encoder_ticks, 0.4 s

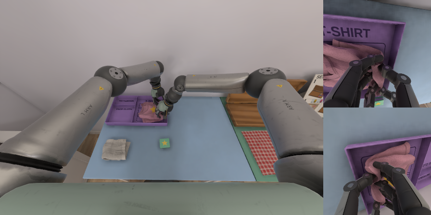R joints 88 21 -109 91 -50 -2 71, 559 8 832, 11 33 -94, 2 94 33, 4, tips 0 -9 145, 23 0 146, 0 12 148, -23 -3 143. L joints 90 -8 -130 37 -59 41 -127, 652 8 834, -11 -15 -98, -2 -99 16, 4, tips 0 9 145, 23 5 142, 0 -13 149, -23 -3 146. Torso joints 729. Base. Head 0 52. Camera 132 -1 1449, 62 0 -79, 0 -100 0
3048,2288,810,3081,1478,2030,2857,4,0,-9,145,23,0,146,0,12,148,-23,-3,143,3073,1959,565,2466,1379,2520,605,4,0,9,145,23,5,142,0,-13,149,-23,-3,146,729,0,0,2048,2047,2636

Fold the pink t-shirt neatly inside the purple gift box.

3048,2289,810,3081,1477,2030,2858,38,0,-29,145,23,27,146,0,26,147,-23,27,147,3072,1957,562,2462,1379,2524,605,38,0,29,144,23,-31,146,0,-27,146,-23,-26,146,729,0,0,2048,2047,2635
